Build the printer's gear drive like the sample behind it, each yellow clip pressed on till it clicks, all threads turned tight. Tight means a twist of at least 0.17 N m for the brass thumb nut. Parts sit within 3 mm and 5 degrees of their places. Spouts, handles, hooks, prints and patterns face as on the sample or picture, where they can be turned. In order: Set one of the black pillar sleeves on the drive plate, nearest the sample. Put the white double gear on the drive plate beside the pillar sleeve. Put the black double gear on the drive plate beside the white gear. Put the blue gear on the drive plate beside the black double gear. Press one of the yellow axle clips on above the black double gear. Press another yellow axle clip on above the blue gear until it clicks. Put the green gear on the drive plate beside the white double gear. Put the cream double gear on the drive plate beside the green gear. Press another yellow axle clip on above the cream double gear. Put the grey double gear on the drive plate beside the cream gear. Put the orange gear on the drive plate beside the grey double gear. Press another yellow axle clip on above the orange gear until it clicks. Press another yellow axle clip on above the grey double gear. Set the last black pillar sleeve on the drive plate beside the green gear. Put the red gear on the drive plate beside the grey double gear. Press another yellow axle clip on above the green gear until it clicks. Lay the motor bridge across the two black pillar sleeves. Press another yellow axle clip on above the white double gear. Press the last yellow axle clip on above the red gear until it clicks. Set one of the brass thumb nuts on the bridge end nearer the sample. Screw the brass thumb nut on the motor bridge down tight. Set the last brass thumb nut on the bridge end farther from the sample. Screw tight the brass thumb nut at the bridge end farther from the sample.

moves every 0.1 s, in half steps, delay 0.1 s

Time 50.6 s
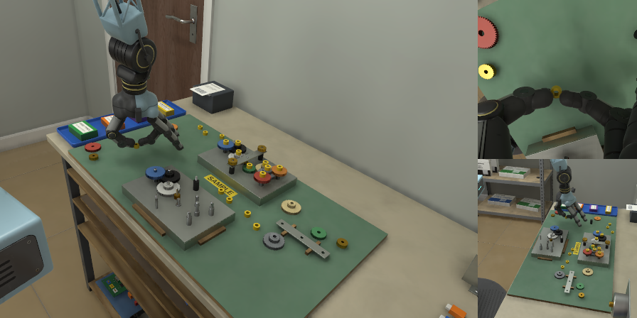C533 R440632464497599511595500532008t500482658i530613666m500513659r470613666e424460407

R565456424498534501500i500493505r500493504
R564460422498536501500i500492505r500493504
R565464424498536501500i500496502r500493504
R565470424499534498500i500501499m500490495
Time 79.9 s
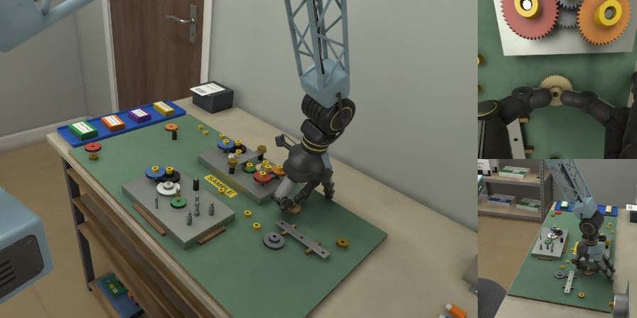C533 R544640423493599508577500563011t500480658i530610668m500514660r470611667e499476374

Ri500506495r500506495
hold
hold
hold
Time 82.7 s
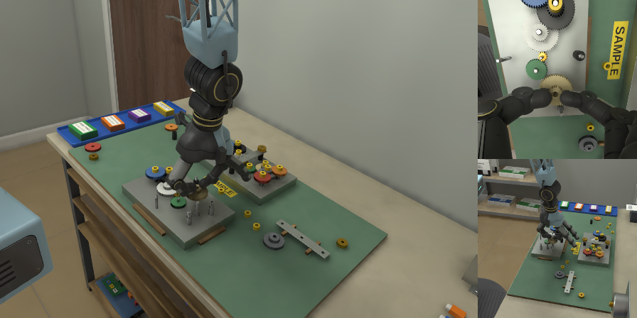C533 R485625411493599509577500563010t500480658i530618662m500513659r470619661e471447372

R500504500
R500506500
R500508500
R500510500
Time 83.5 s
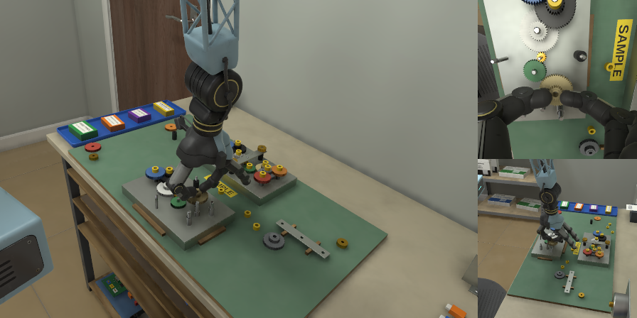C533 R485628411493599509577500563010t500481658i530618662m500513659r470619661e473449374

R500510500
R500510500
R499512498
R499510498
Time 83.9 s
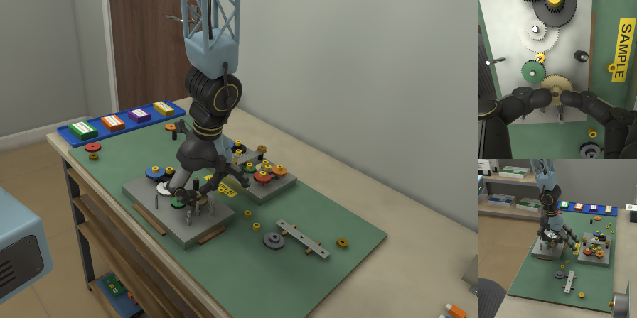C533 R485631411493599509577500563010t500481658i530618662m500514660r470619661e474451375

R499510498
R500510500
R500510500
R500508500
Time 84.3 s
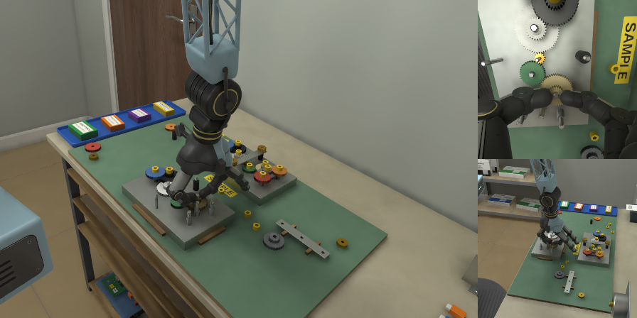C533 R485633411493599509577500563010t500481658i530618662m500514660r470619661e475453376

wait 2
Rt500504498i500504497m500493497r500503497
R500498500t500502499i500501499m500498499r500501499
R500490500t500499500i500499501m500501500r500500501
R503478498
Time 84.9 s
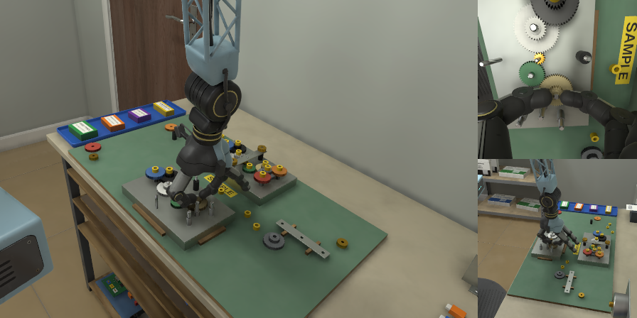C533 R485633411493599509577500563010t500481658i530620661m500514660r470621660e476453376

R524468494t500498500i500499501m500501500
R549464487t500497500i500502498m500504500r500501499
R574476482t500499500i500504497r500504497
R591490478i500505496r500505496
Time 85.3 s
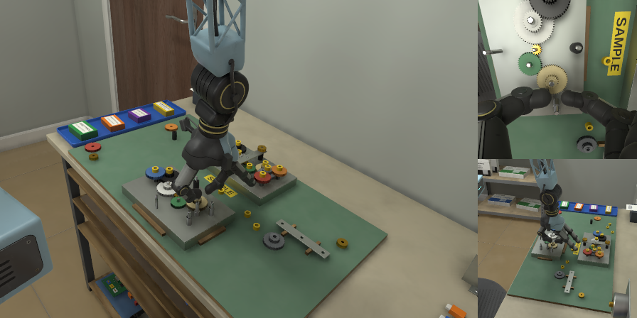C533 R490628410493599509577500563013t500479658i530619662m500515660r470620661e475450371

R598504474i500504497r500503497
R596510475
R587520479i500501499r500502498
R574528482
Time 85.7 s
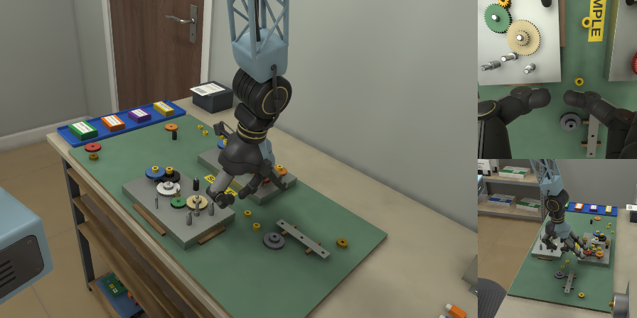C533 R509627405493599509577500563016t500479658i530624657m500518660r470622660e484452364

R552540488
R527544494i500503497
R508538497
R502526499
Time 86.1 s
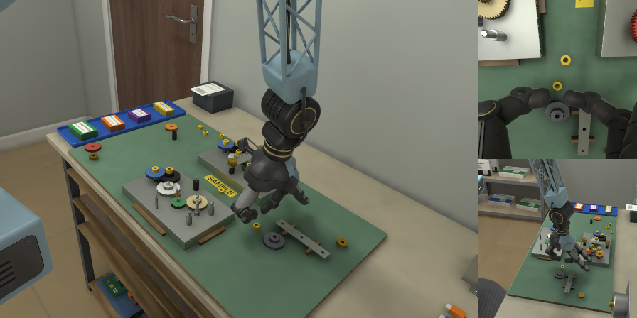C533 R521635402492599508577500563016t500479658i530622659m500518660r470623659e493460363

R500514500
R500508500
hold
hold
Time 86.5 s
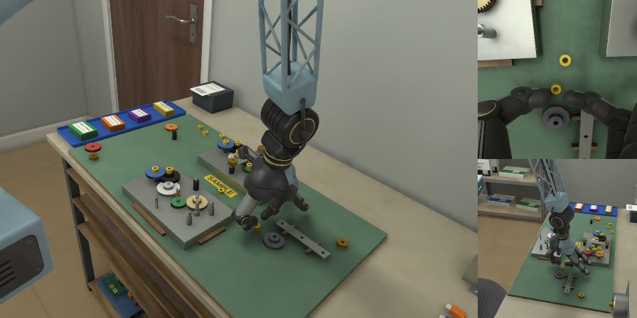C533 R521639402493599509577500563016t500479658i530622659m500518660r470623659e495463364

hold
R498510501
R498518501
R498520501
R500514500
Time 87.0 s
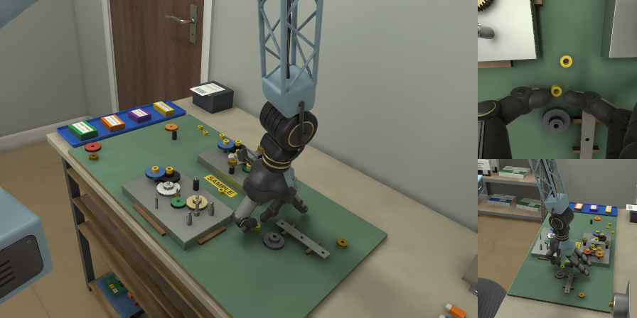C533 R521641402493599508577500563016t500479658i530622659m500518660r470623659e496465365

R500508500
hold
hold
hold
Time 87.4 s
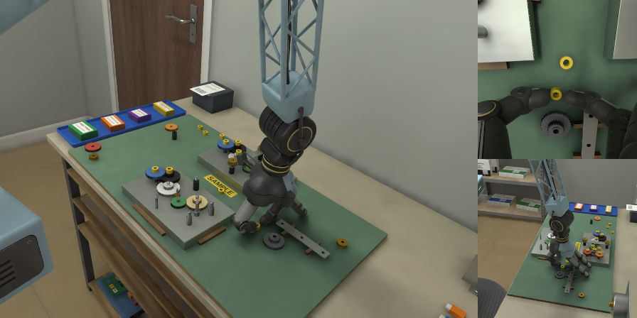C533 R521643402493599509577500563016t500479658i530622659m500518660r470623659e497466366

Rt500504500i500502498m500497500r500502498
Rt500505500m500495500
Rt500505500
Rt500504500m500495500
Rt500500499m500498499
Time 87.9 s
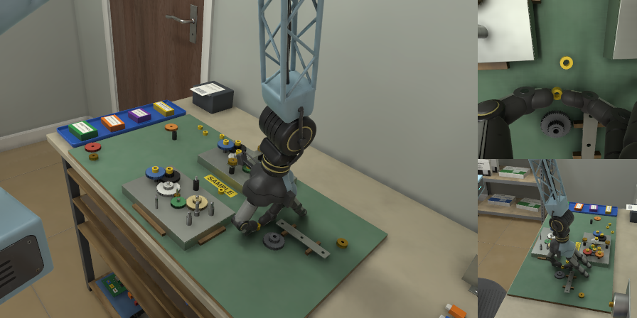C533 R521643402493599509577500563010t500483658i530621660m500515660r470622659e497466366

R500498500t500501498i500501499m500495497r500500499
Ri500498501r500498502
R500496500t500503499i500497502m500495498r500497502
R500486500i500498502r500498501
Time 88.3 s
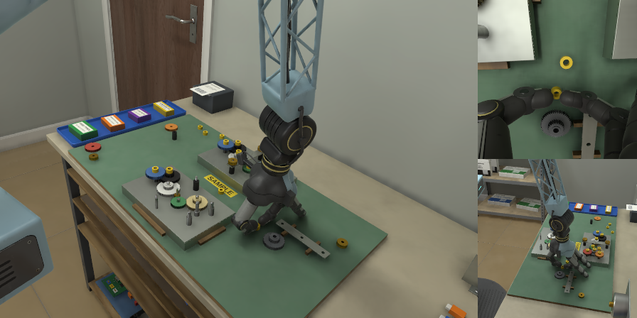C533 R521642402493599509577500563008t500482657i530618663m500513659r470618663e497466366

R497472499t500504498i500499500m500495498r500498502
R491452501500504500500t500505498i500500499m500493497r500499500
R480438506500508500500t500506497i500499501r500499500
R453434512500516500500i500501500m500492496r500497502
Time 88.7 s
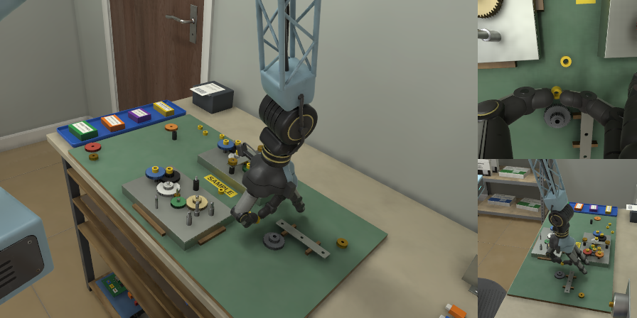C533 R520635403493599509578500562008t500483658i530610669m500513660r470613666e494461364

R426442518498524501500t500507496i500501500m500490495r500492505
R407454523499532503500i500499501r500492505
R401466524499534503500i500497502r500492505
R404476522500534500500r500493504
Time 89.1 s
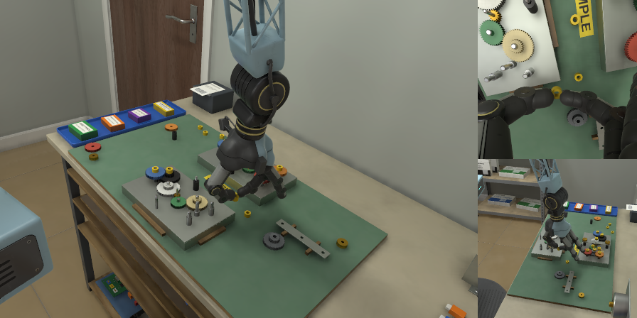C533 R504624407495599510589500546008t500483658i530610669m500513660r470606671e480450366

R409486522500530500500
R428504518500524500500i500498501r500496502
R450520511498518501500
R474528508i500498501r500497501
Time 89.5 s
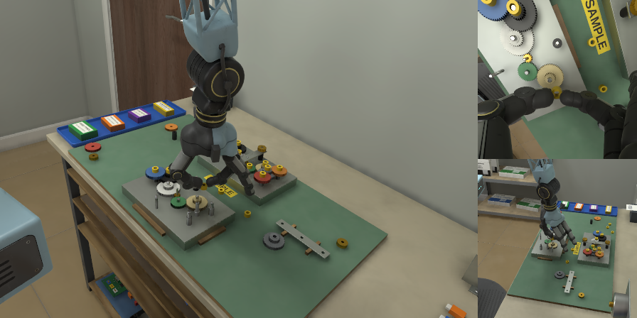C533 R487623410497599511596500527008t500483658i530607671m500513660r470600674e467444371

R488524503i500497502
R499516498501500502500i500496502r500497501
R502508499
hold
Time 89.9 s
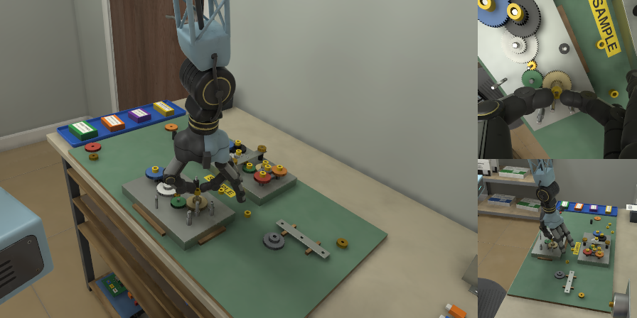C533 R485627411497599511597500525008t500483658i530603673m500513660r470596676e468447375

Ri500497501r500499501
R500500500
Ri500496502
Ri500496502r500499500
R500502500
R500504500
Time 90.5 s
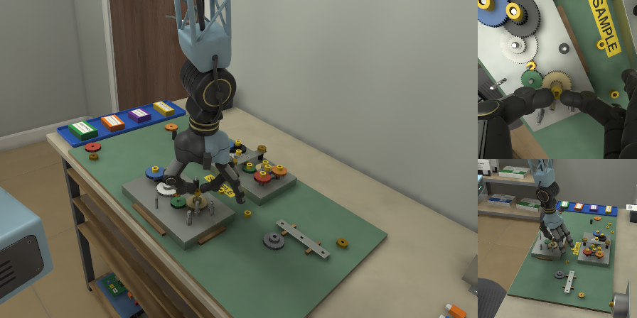C533 R485627411497599511597501525008t500483658i530598675m500513660r470595677e469448375

R500506500
R500508500
R500510500
R500510500
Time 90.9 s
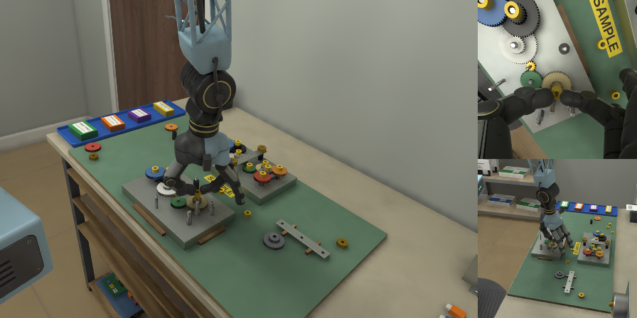C533 R485628411497599511597501525008t500483658i530596676m500513660r470594676e469449375

hold
hold
hold
R500506500t500511494i500502498m500483491r500504498
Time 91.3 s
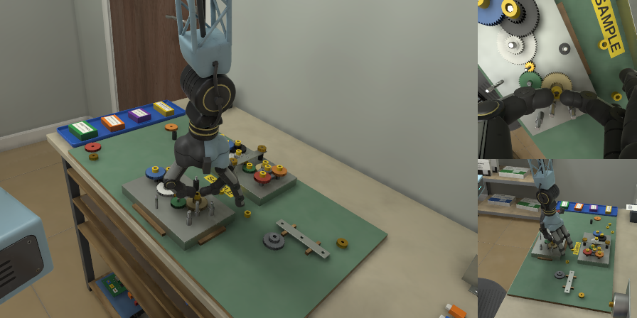C533 R485630411497599511597501525008t500483658i530596676m500513660r470594676e470450376

R500512500t500517489i500503498m500475483
R502518499t500519488i500501499m500472481r500502499
R502524499i500499501r500499500
R502530499i500498501r500498501
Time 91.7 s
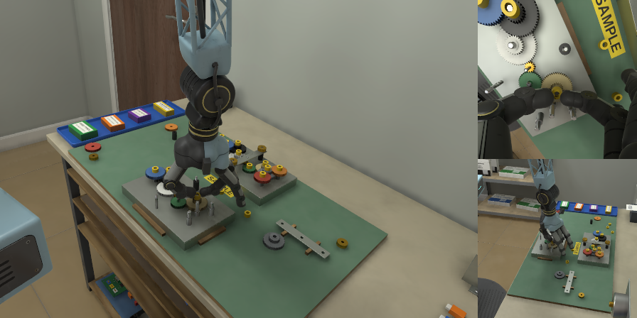C533 R485630411497599511597500525008t500483658i530598675m500514659r470597675e471450376

R500532500i500498501
hold
R502528499
R502518499
R502506499
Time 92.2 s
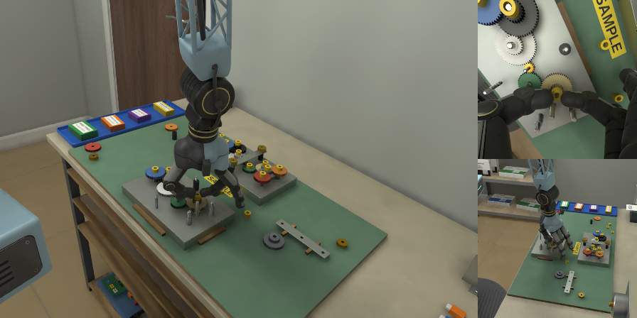C533 R485631411497599511597500525009t500483656i530596676m500514658r470596676e472451376

R500500500
R500496500
R500496500
hold
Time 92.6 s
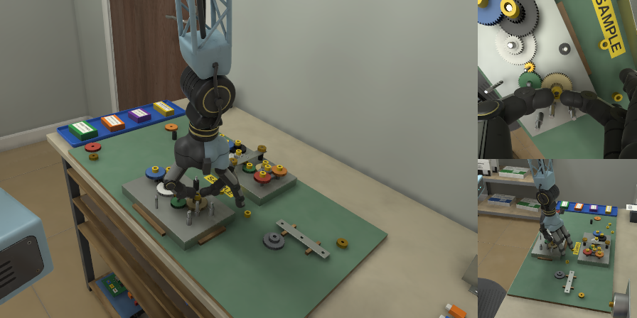C533 R485630411497599511597501525007t500483658i530596676m500514660r470595676e471450376

Ri500499501m500471479r500499500
hold
Rt500514490i500499500m500477485
R500500500t500505497i500500499m500492496r500501500
Rt500499500i500501499m500500501
R502490499m500501500
R505480497500502500500t500499500
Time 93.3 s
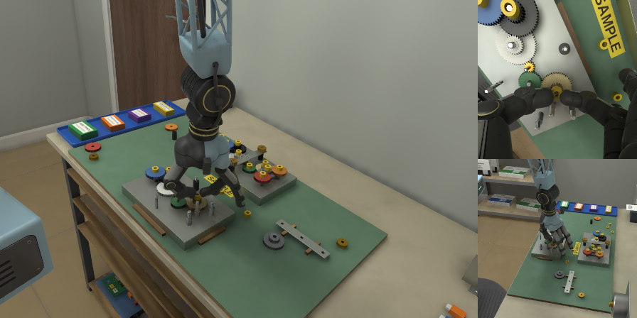C533 R485630411497599511597501525008t500483659i530595676m500513661r470596676e471450376

R522474490500508500500t500498500m500502500
R541476483500516500500t500497500i500512494m500504500r500512494
R565486472500524500500t500494500i500516491m500507500r500517491
R581498463500528500500t500495499i500516490r500516490
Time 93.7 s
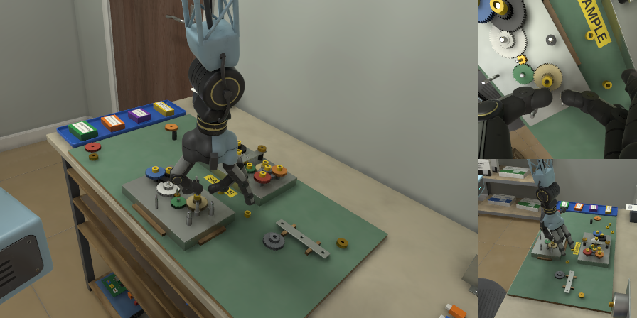C533 R491625409498599511599500517013t500481659i530602673m500516661r470602673e469447373

R589510461500532500500i500515490r500515490
R591516460500532500500i500511492r500513490
R591518460499532498500i500508494r500510492
R589518461499532498500i500506495
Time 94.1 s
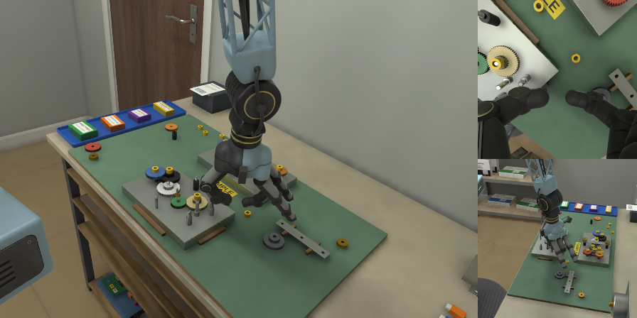C533 R509627400500599511600501495021t500477658i530619661m500521661r470621660e477449368

R582520465500530500500
R573522469500528500500i500503498r500501499
R559526473499522498500
R540528481501514497500
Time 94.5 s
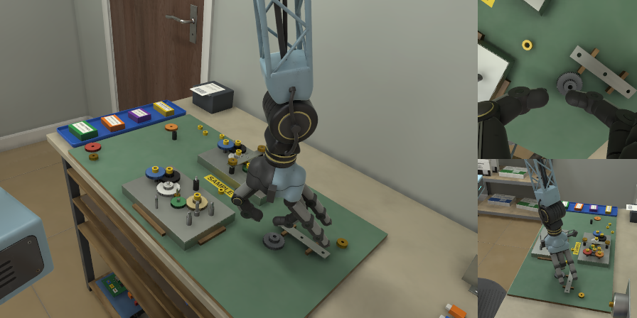C533 R526631393502599511596501474022t500476658i530625657m500521661r470624657e486454365

R521524491502508499500m500500499
R508520495
R501514502
R498508501499500498500
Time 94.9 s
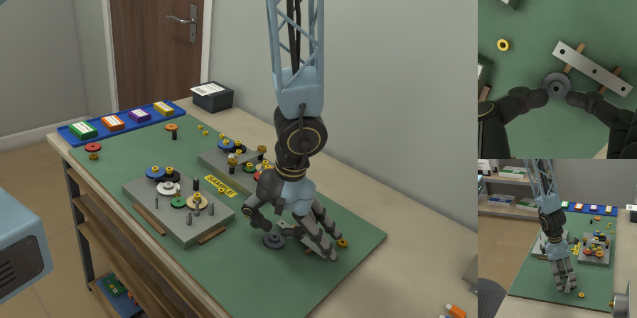C533 R530636391503599511595501469022t500476658i530625657m500521660r470624657e491459365

hold
hold
R500500500
hold
R500502500
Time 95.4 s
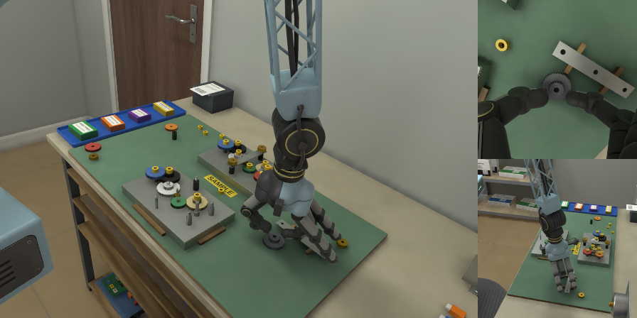C533 R530637391503599510595500468022t500476658i530625657m500521660r470624657e491460365

R500510500
R500518500
R500520500
R502514499
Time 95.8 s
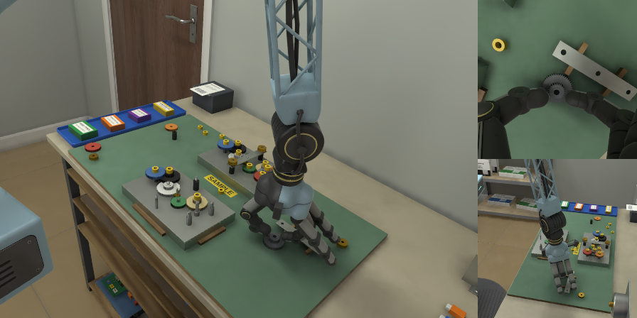C533 R530639391503599510595500469022t500476658i530625657m500521660r470624657e493461366

R500508500
hold
hold
hold
Rt500503500m500497500
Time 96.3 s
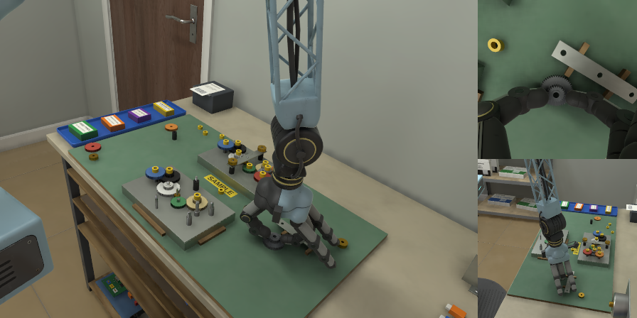C533 R530641391503599510595500469022t500476658i530625657m500521660r470624657e494463366

R500498500t500505500m500495500
hold
Rt500504500m500495500
Rt500500499m500498499
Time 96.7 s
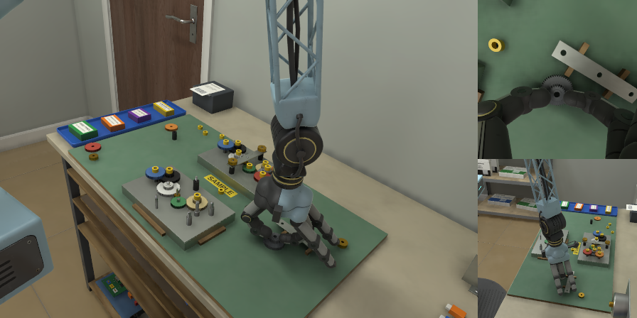C533 R530641391503599510595500469016t500479658i530625657m500518660r470624657e494463366

Rt500502498i500497503m500494497r500495504
R500500500t500504497i500492506m500491495r500493506
R500498500t500505497i500491508r500492506
Rt500507497i500492506m500491496r500492506
Ri500492506r500492506
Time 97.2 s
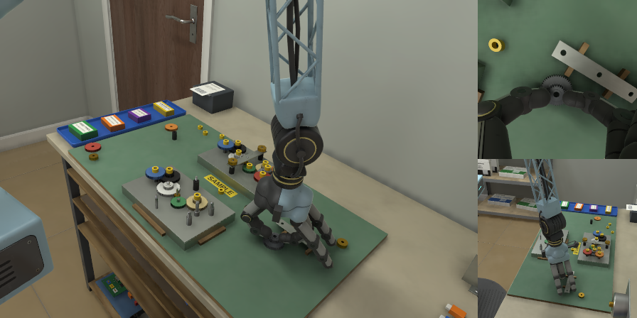C533 R530640391503599510595500469015t500479658i530618663m500517660r470618662e494463366

Ri500492505r500492505
Ri500492505r500492505
Ri500505496r500506496
Ri500506496r500506496
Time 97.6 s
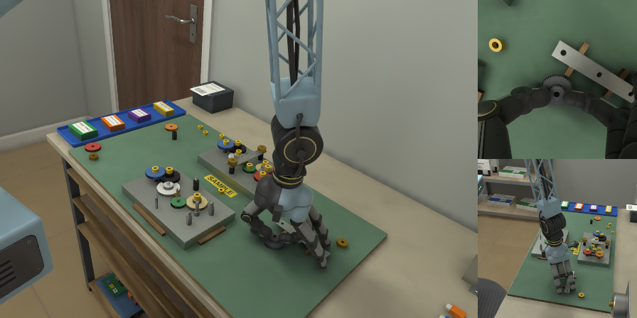C533 R530640391503599510595500469015t500479658i530608669m500517660r470608669e494462366

Ri500506496r500506496
Ri500506496r500506495
Ri500506495r500506495
Ri500506495r500506495
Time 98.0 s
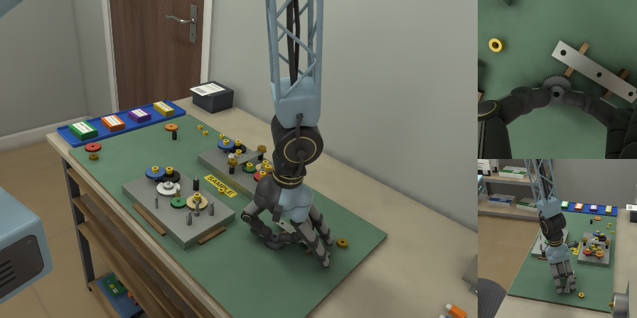C533 R530640391503599510595500469015t500479658i530614665m500517660r470614665e494462366

Ri500505496r500505496
hold
hold
hold
R500486500
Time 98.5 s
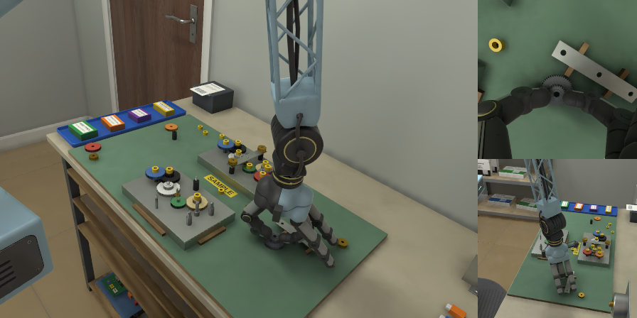C533 R530640391503599510595500469015t500479658i530623659m500517660r470622659e494462366

R496470501
R479452504500504500500
R459442507500508500500
R432442516500512500500
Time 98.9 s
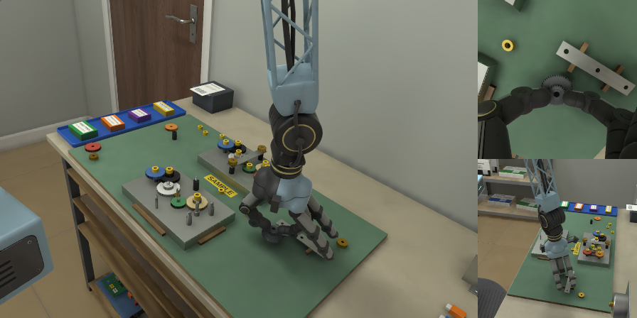C533 R527633392504599511594500467015t500479658i530623659m500517660r470622659e490458365

R407450523500514500500
R395460526498516501500
R392466525498516501500
R395472526498518501500
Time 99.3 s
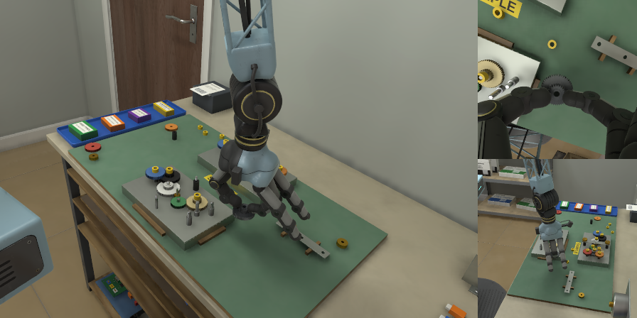C533 R509623397505599510590500457015t500479658i530623659m500517660r470622659e474447368

R400478523500516500500
R415490520501514502500
R433500515499510503500
R461512509499506503500
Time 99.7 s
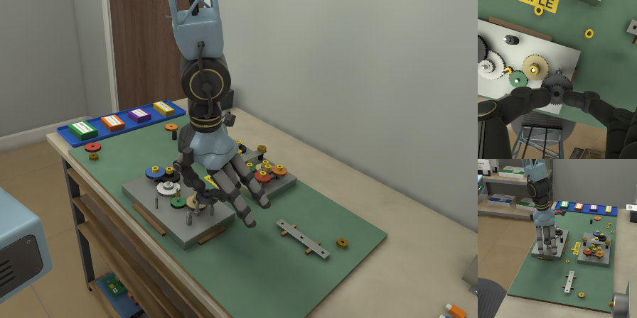C533 R489620401506599510585500447015t500479658i530623659m500517660r470622659e459441373

R482520505
R497518499
R501508502500500500500
R500502500
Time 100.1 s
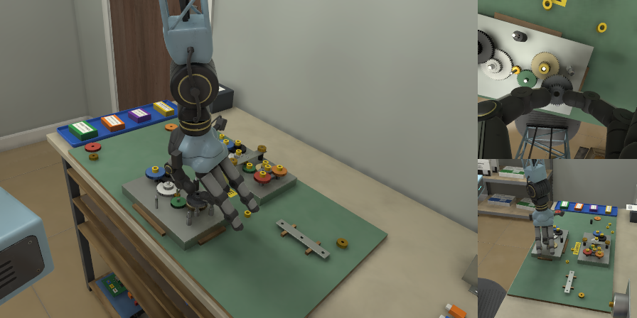C533 R486623402506599509584500445015t500479658i530623659m500517660r470622659e459442375

hold
hold
hold
hold
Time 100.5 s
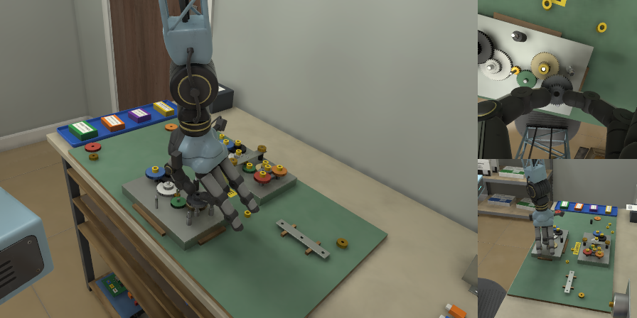C533 R486623402506599509584500445015t500479658i530623659m500517660r470622659e459443375

R500502500
R503504501
R501508502
R500510500
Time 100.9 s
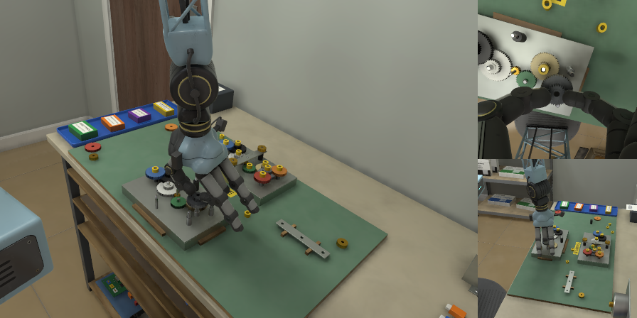C533 R486624402506599509584500445015t500479658i530623659m500517660r470622659e459443375

R500510500
R500510500
R500510500
R500510500
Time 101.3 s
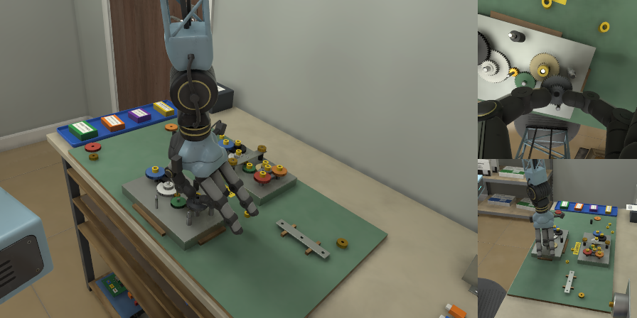C533 R486626402506599509584500445014t500480658i530623659m500516660r470622659e462445376

R502510499
R502510499
R500510500
R500510500
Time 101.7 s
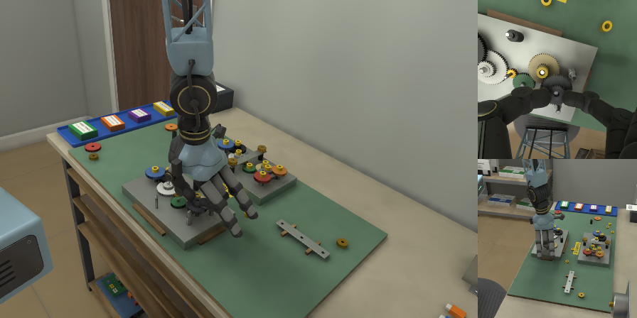C533 R486628402506599509584500445014t500480658i530623659m500516660r470622659e464446376

R502510499
R502510499
R502510499
R500510500
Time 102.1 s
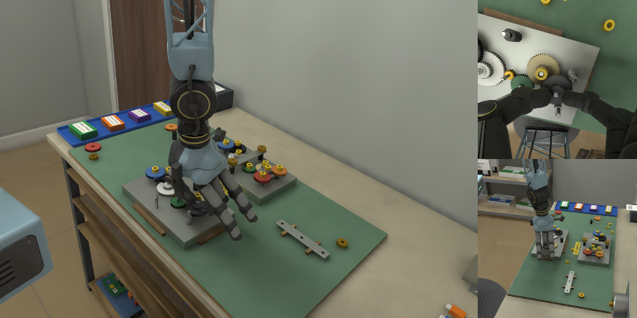C533 R486630402506599509584500445014t500480658i530623659m500516660r470622659e467448377

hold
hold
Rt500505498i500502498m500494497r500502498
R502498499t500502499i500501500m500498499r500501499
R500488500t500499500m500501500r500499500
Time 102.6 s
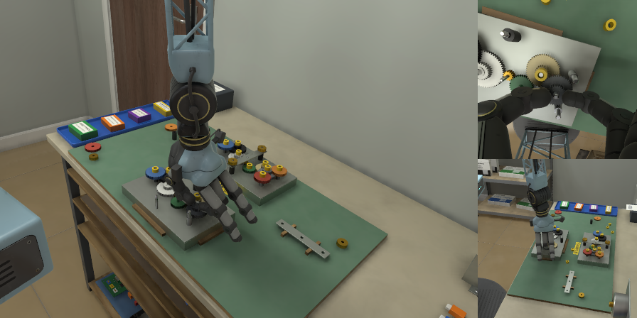C533 R486631402506599509584500445014t500480658i530623658m500516660r470623658e468449377

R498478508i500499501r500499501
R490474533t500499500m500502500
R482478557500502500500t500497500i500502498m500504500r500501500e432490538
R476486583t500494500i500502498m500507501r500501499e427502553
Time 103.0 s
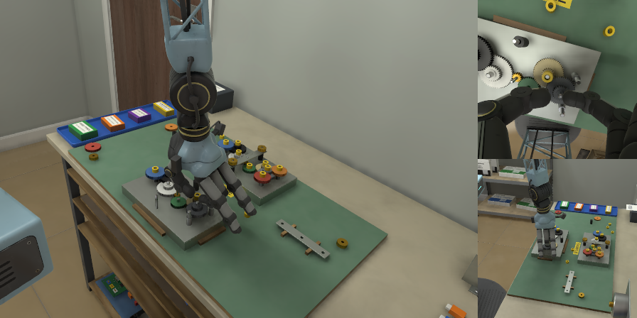C533 R485627406506599510584500445016t500479658i530622659m500518660r470623658e462446378

R471494598500504500500t500491500i500502498m500510500e430512558
R469500606t500491500i500504496m500510500r500501499e429520563
R469504606500504500500e431526559
R468506605e435530557
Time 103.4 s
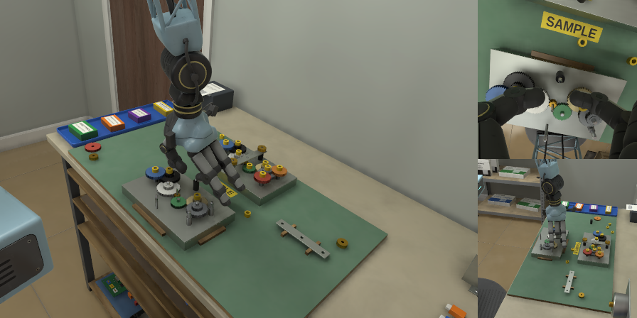C533 R479626427506599509582500443035t500470658i530621660m500528660r470624657e447448390

R468506605500504500500i500505496e435532554
R469506606t500499500
R469508606502504499500i500503497
R471510605
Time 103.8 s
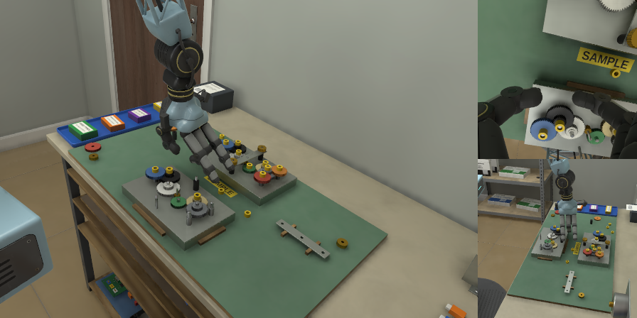C533 R474627446506599508581500441040t500468658i530624657m500530660r470625657e433455402

R470510604500504500500
R470508604
R468508605502502499500
R471510605502502499500
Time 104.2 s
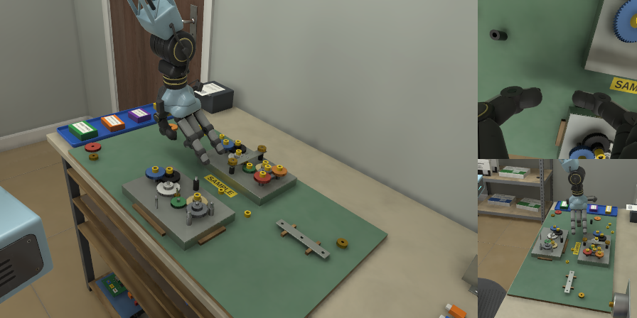C533 R467629471506599508579500439040t500467658i530625657m500530660r470625657e421465412

R471512605502504499500
R470512604503504501500
R472512602503504501500
R472514600
